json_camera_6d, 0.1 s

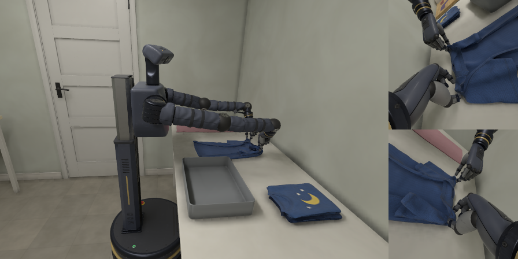R 411 120 1276, -7 93 35, 9 -35 93, 1, tips 16 36 122, 16 62 124, 7 44 69, -10 41 61, -21 40 55. L 387 56 1450, -7 94 34, -33 -34 88, 17, tips 15 -25 124, 15 -69 125, 7 -44 74, -10 -40 66, -21 -39 59. Base. Camera 592, 4 -94 -35
{"right": {"position": [0.411, 0.120, 1.276], "rotation": [-0.994, -0.098, 0.054, 0.085, -0.347, 0.934], "gripper": 0.001, "thumb": [0.016, 0.036, 0.122], "index": [0.016, 0.062, 0.124], "middle": [0.007, 0.044, 0.069], "ring": [-0.010, 0.041, 0.061], "little": [-0.021, 0.040, 0.055]}, "left": {"position": [0.387, 0.056, 1.450], "rotation": [-0.943, 0.048, -0.330, -0.327, -0.340, 0.882], "gripper": 0.017, "thumb": [0.015, -0.025, 0.124], "index": [0.015, -0.069, 0.125], "middle": [0.007, -0.044, 0.074], "ring": [-0.010, -0.040, 0.066], "little": [-0.021, -0.039, 0.059]}, "base": [0.000, 0.000, 0.000]}

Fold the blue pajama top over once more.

{"right": {"position": [0.412, 0.099, 1.265], "rotation": [-0.994, -0.098, 0.055, 0.085, -0.348, 0.934], "gripper": 0.005, "thumb": [0.015, 0.033, 0.124], "index": [0.015, 0.065, 0.125], "middle": [0.007, 0.044, 0.067], "ring": [-0.010, 0.042, 0.059], "little": [-0.021, 0.039, 0.054]}, "left": {"position": [0.388, 0.033, 1.443], "rotation": [-0.943, 0.049, -0.330, -0.326, -0.339, 0.882], "gripper": 0.017, "thumb": [0.015, -0.025, 0.124], "index": [0.015, -0.068, 0.125], "middle": [0.006, -0.044, 0.074], "ring": [-0.010, -0.040, 0.066], "little": [-0.022, -0.039, 0.059]}, "base": [0.000, 0.000, 0.000]}
